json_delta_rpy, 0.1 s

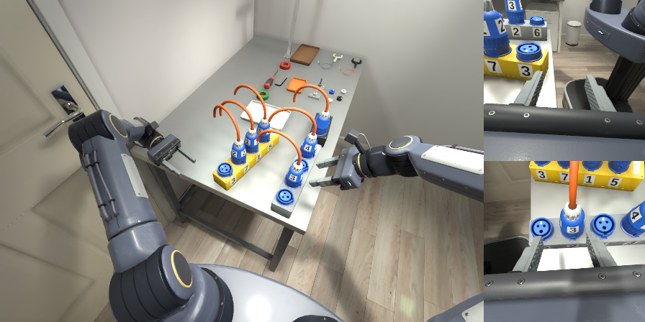R 470 -57 163, 10 67 -74, 99 -14 0, 62. L 416 364 80, -27 -93 -24, -96 28 0, 60. Camera 44 26 697, 58 21 -79, 33 -94 0

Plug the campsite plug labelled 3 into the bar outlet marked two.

{"right": {"position": {"x": 0.0, "y": -0.4, "z": 0.3}}}
